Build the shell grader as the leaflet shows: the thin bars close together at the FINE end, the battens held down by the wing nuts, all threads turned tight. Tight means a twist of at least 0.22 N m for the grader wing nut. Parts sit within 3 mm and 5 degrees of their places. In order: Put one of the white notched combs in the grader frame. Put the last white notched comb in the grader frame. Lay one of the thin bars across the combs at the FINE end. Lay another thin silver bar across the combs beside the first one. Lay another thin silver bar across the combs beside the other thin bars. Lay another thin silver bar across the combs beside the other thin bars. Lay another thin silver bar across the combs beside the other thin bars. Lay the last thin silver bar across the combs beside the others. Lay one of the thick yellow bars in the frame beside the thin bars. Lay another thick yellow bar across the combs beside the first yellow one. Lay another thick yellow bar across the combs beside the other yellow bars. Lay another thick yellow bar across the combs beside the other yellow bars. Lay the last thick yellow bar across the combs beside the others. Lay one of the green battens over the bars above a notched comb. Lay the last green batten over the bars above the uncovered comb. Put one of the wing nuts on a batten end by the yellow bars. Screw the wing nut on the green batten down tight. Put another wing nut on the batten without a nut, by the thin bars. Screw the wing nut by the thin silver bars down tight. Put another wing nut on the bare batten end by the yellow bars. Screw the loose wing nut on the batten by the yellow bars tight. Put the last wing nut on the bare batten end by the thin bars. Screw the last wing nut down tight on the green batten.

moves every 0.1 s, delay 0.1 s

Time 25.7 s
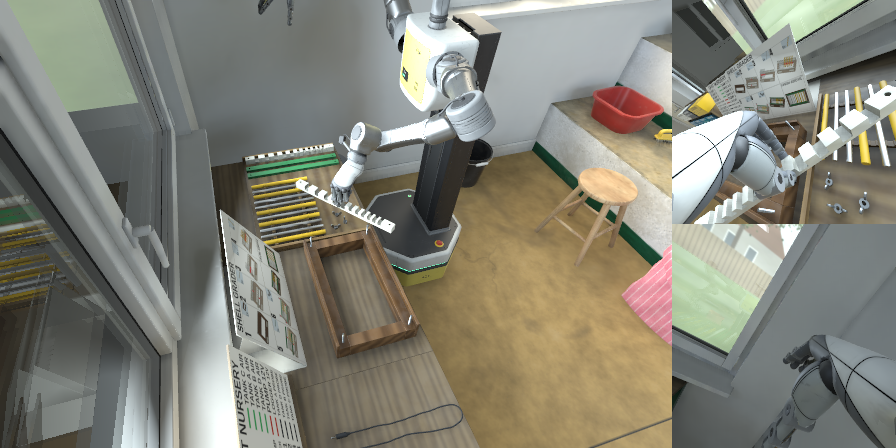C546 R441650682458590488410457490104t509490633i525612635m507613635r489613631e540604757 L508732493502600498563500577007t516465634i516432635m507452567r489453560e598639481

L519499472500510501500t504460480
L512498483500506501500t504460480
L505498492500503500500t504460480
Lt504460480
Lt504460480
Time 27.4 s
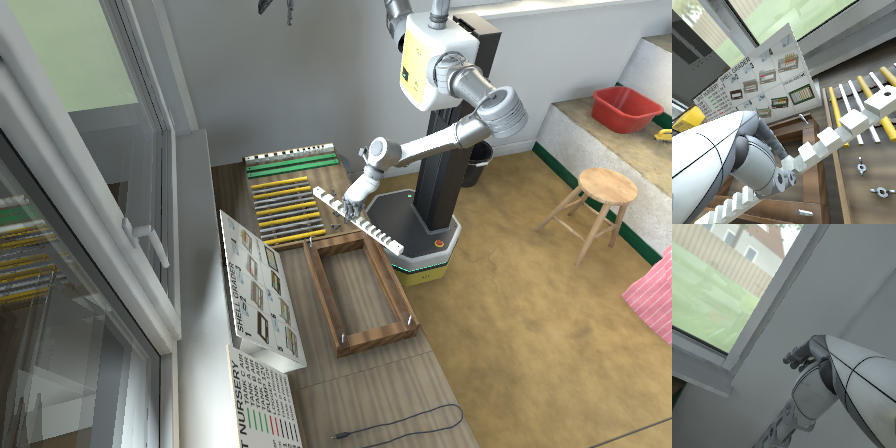C546 R441650682458590488410457490104t509490633i525612635m507613635r489613631e540604757 L515733482502600498573500568007t516465634i516432635m507452567r489453560e609638481

Lt503460480e504512498
Lt503460480e504511498
Lt503460480e502511499
Lt503460480e505512498
Re498501500 L500498501t503460480e504513498
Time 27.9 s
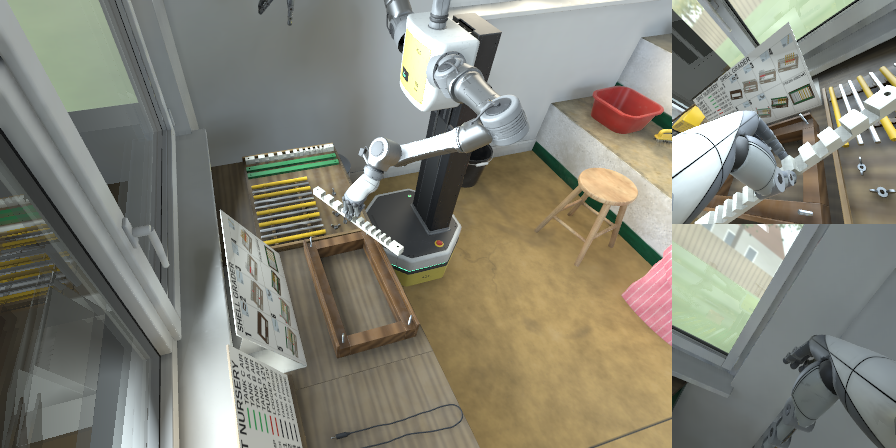C546 R441650682458590488410457490104t509490633i525612635m507613635r489613631e540604757 L515733482502600498573500568007t516465634i516432635m507452567r489453560e612644480

Lt503460480e505513498
Lt503460480e503514499
Lt503460480e503515499
Lt503460480e506518498
Lt503460480e505521499
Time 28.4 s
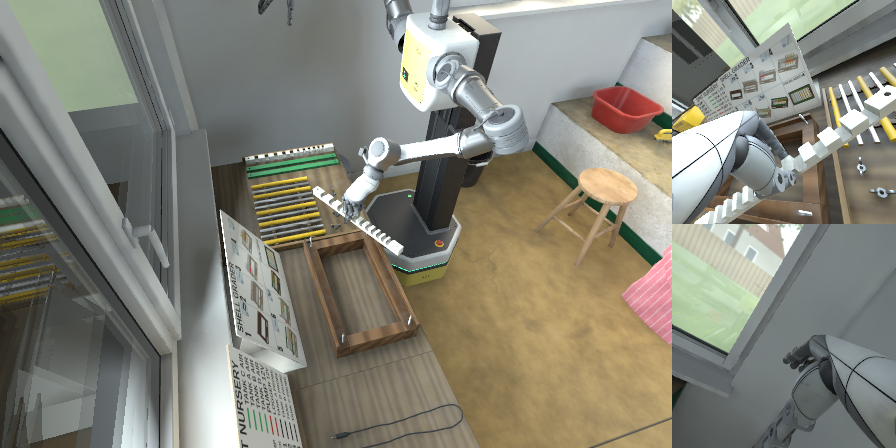C546 R441650682458590488410457490104t509490633i525612635m507613635r489613631e540605758 L515732482502600498573500568007t516465634i516432635m507452567r489453560e614649480

Lt503460480i508540479e506523499
Lt503460480e507527499
Lt503460480e506530499
Lt503461481e506536501
Lt503461481e506543503
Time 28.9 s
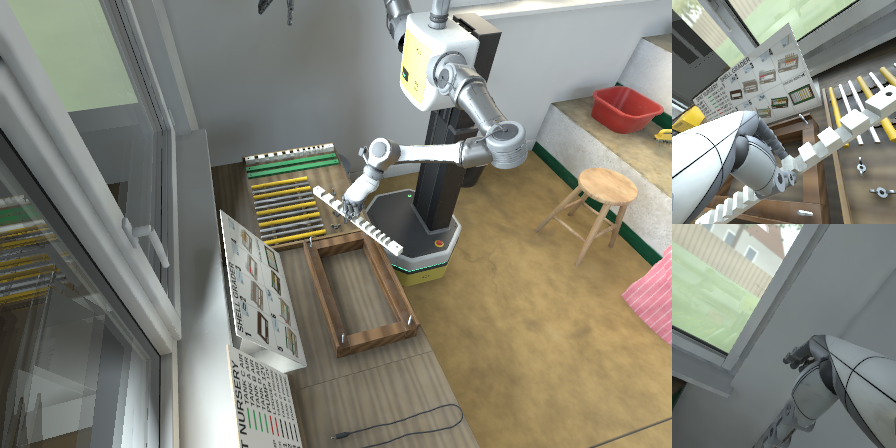C546 R441650682458590488410457490104t509490633i525612635m507613635r489613631e540604758 L515732482502600498573500568007t516465634i517432635m507452567r489453560e618661479

Lt503460481e506549505
Lt503460481e503553508
Lt503460481e499558512
Lt503460481e495561516
L500498501t503460481e490560519
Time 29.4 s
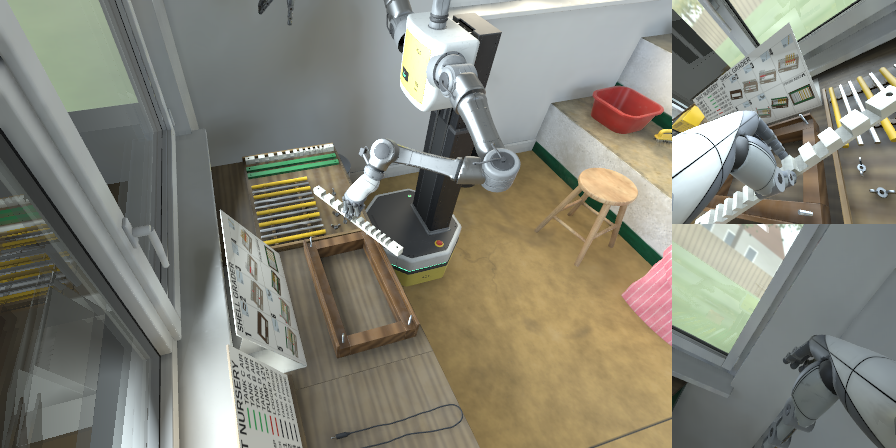C546 R441650682458590488410457490104t509490633i525612635m507613635r489613631e540604758 L515732482501600499573500568007t516465634i517432635m507452567r489453560e621693485

L500499501t503460481e486558522
Lt503461481e482554524
Lt503461481e485536518
L500498502499500500500t503460481
Lt503460481
